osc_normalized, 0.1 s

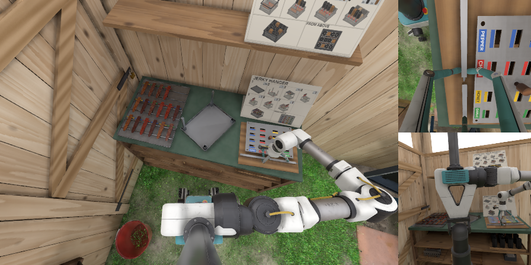R 336 -429 22, 0 0 -100, 76 -65 0, 96, tips 0 -15 200, 9 7 200, -119 69 177. Base. Camera 39 -13 1084, 42 0 -91, -1 -100 -1

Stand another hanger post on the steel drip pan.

[0.000, 0.000, 0.000, 0.000, 0.000, 0.000, 0.08, 0.000, 0.000, 0.000, 0.000, 0.000, 0.000, 0.000, 0.000, 0.000, 0.000, 0.000, 0.000]
